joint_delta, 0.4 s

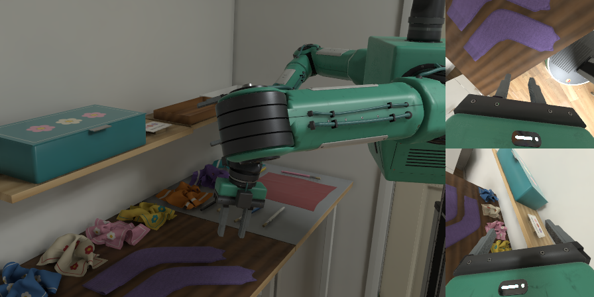R joints 87 63 -109 135 -10 -50 -142, 571 -180 351, 89 38 -25, 40 -39 83, 110. L joints 93 38 -116 125 67 -73 22, 459 151 183, 16 6 -99, -92 -34 -17, 39. Torso joints 739. Base. Camera 365 1135 689, 12 -95 -30, -99 -13 3

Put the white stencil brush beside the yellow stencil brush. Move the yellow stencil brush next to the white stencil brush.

R391466630479606429685500 L499499499499498501501500 T501
